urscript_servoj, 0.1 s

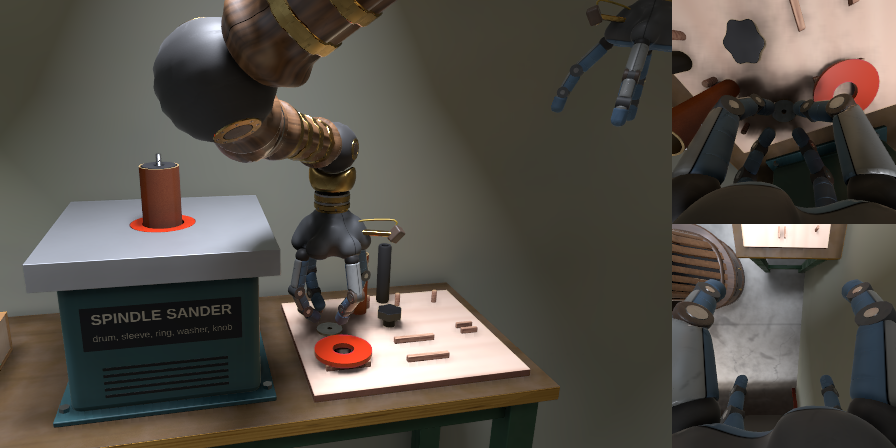R joints 36 79 -83 104 -98 93 -77, 674 -78 383, 2 11 -99, 81 -59 -5, 195, tips 0 -110 179, 109 0 179, 0 109 179, -109 0 179. L joints 65 58 -102 84 59 -76 56, 652 421 44, 0 0 -100, -87 -49 0, 45, tips 0 32 178, 32 0 179, 0 -33 179, -32 0 179. Torso joints 486. Base. Camera -255 510 475, 95 -10 -29, -10 -99 2
servoj([0.6292, 1.3757, -1.4571, 1.8080, -1.7117, 1.6190, -1.3508]) # right
rq_move(0) # right
set_thumb([0.000, -0.110, 0.179]) # right
set_index([0.109, 0.000, 0.179]) # right
set_middle([0.000, 0.109, 0.179]) # right
set_ring([-0.109, 0.000, 0.179]) # right
servoj([1.1311, 1.0144, -1.7825, 1.4583, 1.0268, -1.3291, 0.9716]) # left
rq_move(196) # left
set_thumb([0.000, 0.032, 0.178]) # left
set_index([0.032, 0.000, 0.179]) # left
set_middle([0.000, -0.033, 0.179]) # left
set_ring([-0.032, 0.000, 0.179]) # left
set_torso([0.486])
set_base([0.000, 0.000, 0.0000])

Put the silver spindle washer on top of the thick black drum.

servoj([1.1321, 1.0102, -1.7845, 1.4539, 1.0234, -1.3251, 0.9693]) # left
set_index([0.032, 0.000, 0.178]) # left
set_base([0.000, 0.000, -0.0003])
